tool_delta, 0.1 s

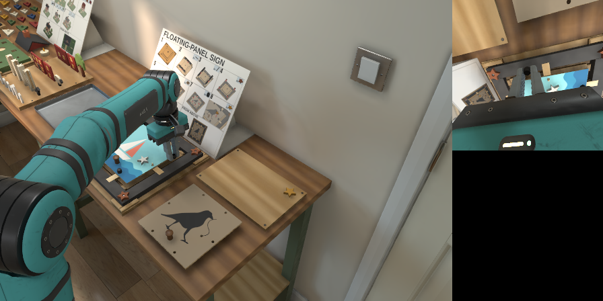R -153 756 831, 5 100 -7, -71 -1 -70, 13. Base. Camera 1642, 0 67 75, 100 0 0

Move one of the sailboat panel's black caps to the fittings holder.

R559455504501496500487 B500500500
